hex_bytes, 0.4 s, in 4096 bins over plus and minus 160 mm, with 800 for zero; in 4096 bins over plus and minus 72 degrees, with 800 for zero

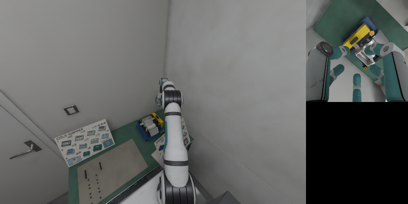R 84 644 829, -4 99 9, -90 0 -44, 58, tips 0 -36 147, 35 -11 146, 22 30 146, -22 30 146, -35 -12 147. Base. Camera 1035, 0 60 80, 100 0 0

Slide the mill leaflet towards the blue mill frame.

A928548EE8248E4711AA68008067FE7FD8027FE7F67FD7FE7FC7FD7FE8067FC7FE800800800
